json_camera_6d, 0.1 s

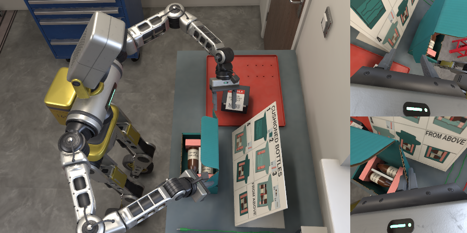R 129 247 1333, 64 3 77, 53 70 -47, 2. L 202 -41 1457, 5 94 33, -99 10 -13, 66. Base. Camera 1438, -7 -52 -85
{"right": {"position": [0.129, 0.247, 1.333], "rotation": [0.554, -0.711, -0.434, 0.534, 0.703, -0.469], "gripper": 0.002}, "left": {"position": [0.202, -0.041, 1.457], "rotation": [0.157, 0.323, -0.933, -0.986, 0.102, -0.131], "gripper": 0.066}, "base": [0.000, 0.000, 0.000]}

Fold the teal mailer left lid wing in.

{"right": {"position": [0.129, 0.246, 1.335], "rotation": [0.580, -0.681, -0.447, 0.490, 0.730, -0.477], "gripper": 0.000}, "left": {"position": [0.184, -0.031, 1.454], "rotation": [0.034, 0.328, -0.944, -0.998, -0.047, -0.053], "gripper": 0.067}, "base": [0.000, 0.000, 0.000]}
